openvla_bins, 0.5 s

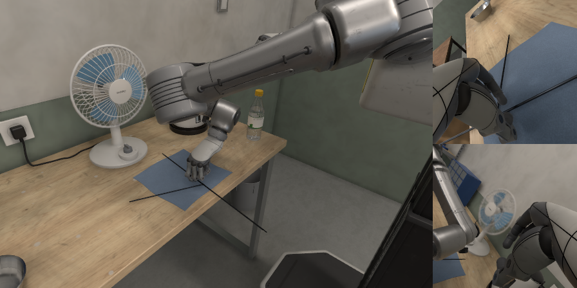R 132 -250 850, -50 76 41, -86 -40 -32, 7, tips 17 34 122, 18 67 124, 6 47 80, -11 43 71. L -58 114 854, -5 86 50, 64 -36 68, 6, tips 17 -35 122, 18 -67 124, 7 -46 79, -11 -43 71. Camera 550, 4 -86 -51

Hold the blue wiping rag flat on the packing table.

128 129 128 128 128 128 19 128 128 128 128 128 128 128 128 128 128 128 128 88 110 96 123 124 131 65 125 140 128 127 116 128 127 128 128 128 128 128
